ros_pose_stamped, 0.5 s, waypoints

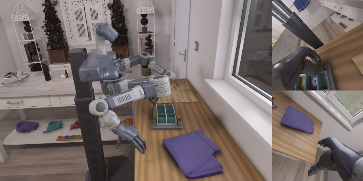R 140 -527 202, 0 0 -100, 96 -27 0, 96, tips 15 -12 123, 21 106 124, 4 106 125, -13 107 122, -28 104 102. L 387 105 91, -4 0 -100, 100 4 -4, 17, tips 20 -30 124, 24 -64 125, 5 -61 125, -10 -41 57, -21 -40 52. Base. Camera 113 -1178 755, 10 91 -40, 99 -13 -5
right_pose: {position: {x: 0.1401, y: -0.5267, z: 0.2016}, orientation: {x: -0.796, y: -0.605, z: -0.001, w: 0.001}}
right_gripper: {position: 0.0960}
right_thumb: {thumb_x: 0.0150, thumb_y: -0.0121, thumb_z: 0.1231}
right_index: {index_x: 0.0211, index_y: 0.1057, index_z: 0.1242}
right_middle: {middle_x: 0.0040, middle_y: 0.1063, middle_z: 0.1253}
right_ring: {ring_x: -0.0125, ring_y: 0.1067, ring_z: 0.1216}
right_little: {little_x: -0.0281, little_y: 0.1044, little_z: 0.1022}
left_pose: {position: {x: 0.3874, y: 0.1052, z: 0.0913}, orientation: {x: -0.693, y: -0.720, z: 0.016, w: 0.015}}
left_gripper: {position: 0.0171}
left_thumb: {thumb_x: 0.0201, thumb_y: -0.0304, thumb_z: 0.1242}
left_index: {index_x: 0.0237, index_y: -0.0644, index_z: 0.1254}
left_middle: {middle_x: 0.0048, middle_y: -0.0608, middle_z: 0.1245}
left_ring: {ring_x: -0.0097, ring_y: -0.0411, ring_z: 0.0573}
left_little: {little_x: -0.0215, little_y: -0.0403, little_z: 0.0520}
base: {forward: 0.0000, left: 0.0000, turn_left: 0.000}

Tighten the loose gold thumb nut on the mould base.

right_pose: {position: {x: 0.1402, y: -0.5267, z: 0.2014}, orientation: {x: -0.796, y: -0.605, z: -0.003, w: 0.000}}
right_thumb: {thumb_x: 0.0149, thumb_y: -0.0120, thumb_z: 0.1231}
left_pose: {position: {x: 0.3859, y: 0.1094, z: 0.0913}, orientation: {x: -0.802, y: -0.597, z: 0.009, w: 0.018}}
left_gripper: {position: 0.0033}
left_thumb: {thumb_x: 0.0093, thumb_y: -0.0489, thumb_z: 0.1173}
left_index: {index_x: 0.0227, index_y: -0.0534, index_z: 0.1224}
left_middle: {middle_x: 0.0058, middle_y: -0.0565, middle_z: 0.1223}
left_ring: {ring_x: -0.0106, ring_y: -0.0423, ring_z: 0.0560}
left_little: {little_x: -0.0210, little_y: -0.0403, little_z: 0.0525}
base: {forward: -0.0001, left: 0.0001, turn_left: 0.000}
